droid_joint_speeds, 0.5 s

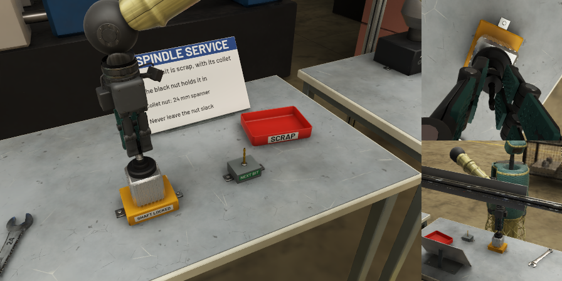R joints 139 26 42 106 -50 -64 -21, 704 -103 181, 0 0 -100, -95 30 0, 20. Torso joints 566. Base. Camera 203 180 568, 58 -57 -58, -73 -68 -5

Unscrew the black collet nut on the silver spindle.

[-0.22, 0.17, 0.33, 0.00, -0.26, -0.24, -1.77, 1.00, 0.000, 0.000, 0.000, 0.000]
